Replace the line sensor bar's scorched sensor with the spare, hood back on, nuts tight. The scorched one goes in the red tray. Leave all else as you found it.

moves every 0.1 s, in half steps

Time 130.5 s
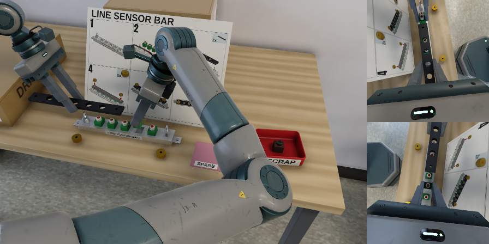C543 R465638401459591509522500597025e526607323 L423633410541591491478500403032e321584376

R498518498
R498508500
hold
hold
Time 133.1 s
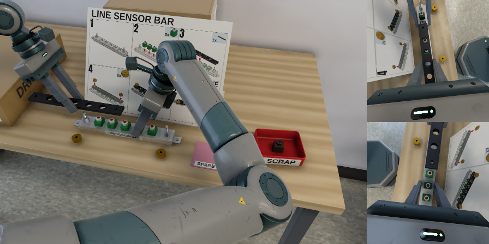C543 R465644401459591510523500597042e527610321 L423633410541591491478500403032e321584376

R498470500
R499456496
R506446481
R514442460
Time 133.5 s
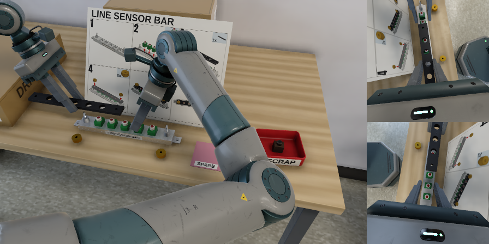C543 R465637400459591510523500597042e527607322 L423633410541591490478500403032e321584376

R528448428 L515498495
R539462399 L541498487
R540476398 L577498480
R532484414 L605498473e597490494
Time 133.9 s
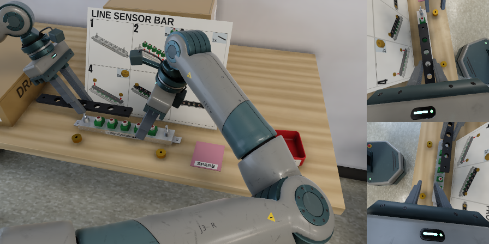C543 R472631384459591511523499597042e536601309 L431633408541591490477500403032e327584376

R518490446 L624500470e618484490
R509494473 L628502469
L613508472
L588516478
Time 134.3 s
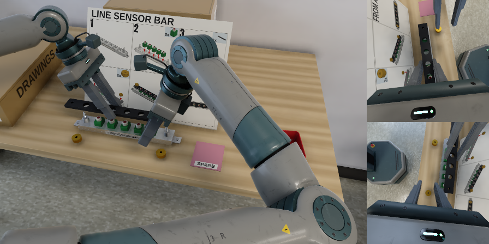C543 R474631380459591510523500597042e540597303 L452634404541591490477499403032e346582374

R498496498 L552518485
L524518492
L505512497
L500506498
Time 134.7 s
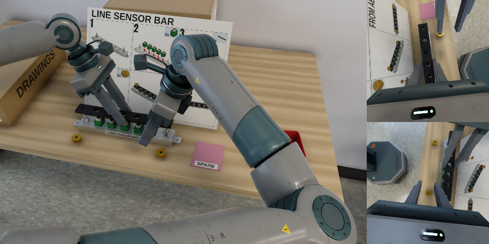C543 R474630380459591510523500597042e540597303 L457637403541591490478500403032e353583372

hold
L498498498
hold
hold
L498498498
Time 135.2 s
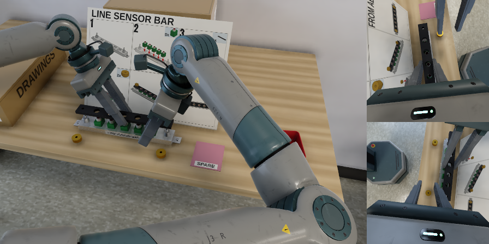C543 R474630380459591510523500597042e540597303 L457638403541591491478500403032e353584372

L498502498
L498506498
L496510497
L496510497
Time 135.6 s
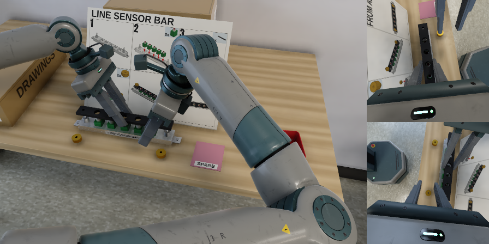C543 R474630380459591510523500597042e540597303 L457639403541591491478500403032e353584372

L496510497
L498510498
L498510498
L498510498
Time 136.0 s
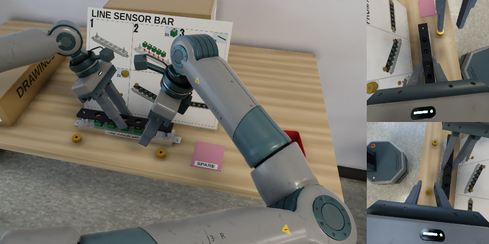C543 R474630380459591510523500597042e540597303 L457641403541591490478500403032e353586371

L498510498
L498510498
L498510500
L498508500
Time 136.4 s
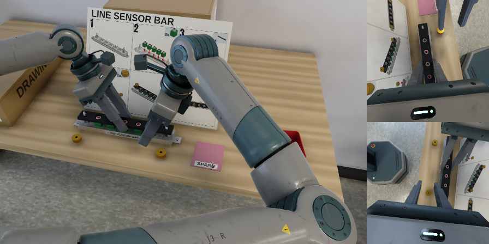C543 R474630380459591510523500597042e540597303 L457643403541591490478500403032e353587371

hold
hold
R498498498500500500504 L496500497500500500514
hold
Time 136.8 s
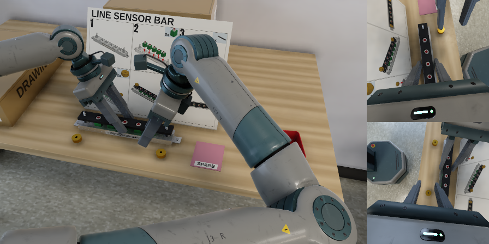C543 R474630380459591510523500597046e540597303 L457644403541591491478500403046e353588371

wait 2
L498496498
R500500498499500496500 L498490498
R504504499498500491500 L498482498
R508508500497500485500 L498470498
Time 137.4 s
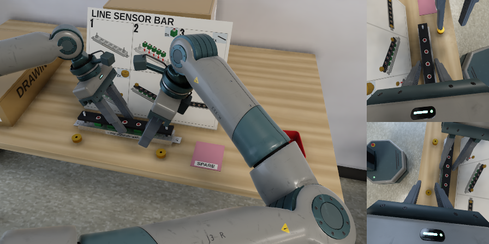C543 R474631380461591509523500597046e539597304 L457643403541591490478500403046e353587371

R512512500496500479500 L496458497
R516516501495500473500 L479448494503500507500
R518518501494500468500 L454442487503500515500e481446513
R522518500492500466500e479500547 L415452478507500530500
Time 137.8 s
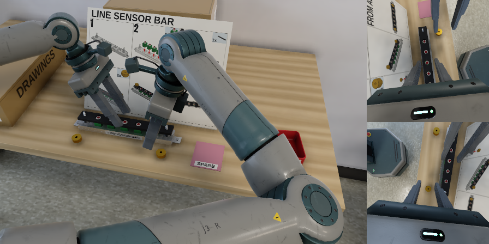C543 R477634380474596506523500597046e537598309 L454636402538592491478500403046e351582373

R522518500491500464500e481492547 L380466469508500542500
R520518500492500466500e486480540 L360494464511500549500
R518518499493500470500e492476531 L354516465511500551500
R514516499496500479500e494480523 L382536470508500542500
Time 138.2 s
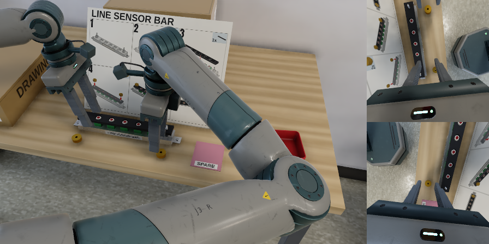C543 R481637380493600501523500597046e535595316 L433633397514599498478501402046e342572375

R510514500497500485500e497484516 L417546478505500529500
R504514499e498488510 L456544488503500517500
R502516498e502488502 L479534494
R498514498500500498500 L493522497
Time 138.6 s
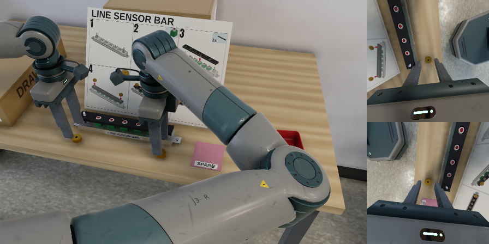C543 R482640381500600500523500597046e535593317 L423640395501600500478501402046e339573376

R498510498 L497512495
L498506498
R498502498
hold
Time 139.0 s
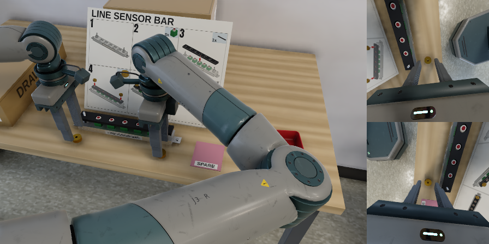C543 R482642380500600500523500597046e535593317 L422642394500600500478500402046e339574376

hold
L498498498
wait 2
R498510500 L498512498
R498522500 L498524498
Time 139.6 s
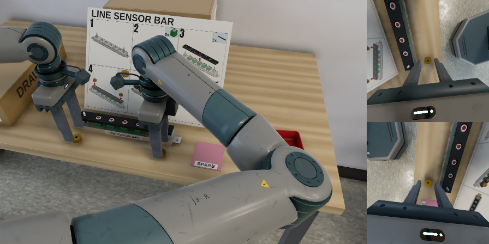C543 R482643380500600500523500597046e535593317 L423643394500600500478500402046e339575376

R496532499 L498532498
R498530500 L498530498
R498524498 L498524498
R498516498 L498518498
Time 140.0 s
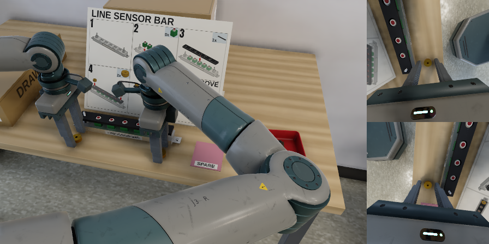C543 R482649381500600500523500597046e535595316 L423649394500600500478500402046e339578376

R498508498
R498504500 L498504498
hold
hold
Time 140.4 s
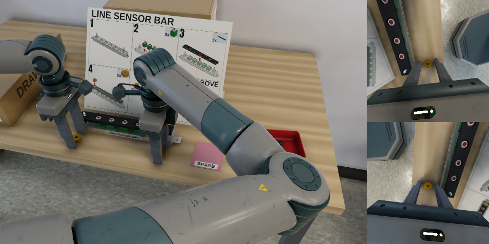C543 R482650381500600500523500597046e535595316 L423650394500600500478500402046e339579375

hold
R498496498500500500460 L498498500500500500460
R498496498500500500460 L498498500500500500460
R498496498500500500472 L498498498500500500466
